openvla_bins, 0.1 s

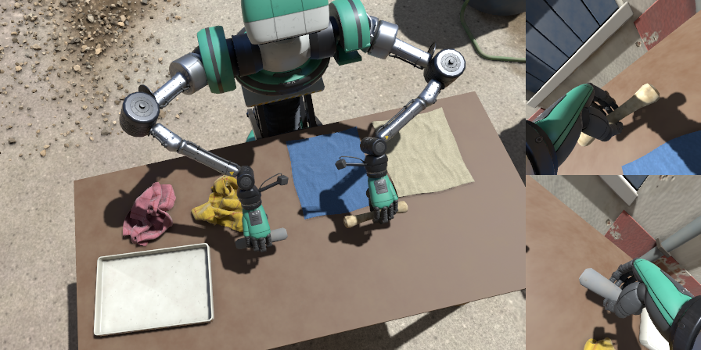R 6 191 1302, 9 51 85, 20 83 -52, 31, tips 15 23 124, 21 70 125, 4 70 125, -13 70 122, -28 66 109. L 344 121 1314, 12 63 77, -17 -75 64, 24, tips 15 -26 124, 21 -65 125, 4 -65 125, -13 -65 122, -27 -64 109. Base. Camera 2154, -7 -42 -91

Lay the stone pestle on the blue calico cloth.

128 128 128 128 128 128 45 128 128 128 128 128 128 128 128 128 128 128 128 128 128 128 128 128 128 128 128 128 23 128 128 128 128 128 128 128 128 128 128 128 128 128 128 128 126 131 128
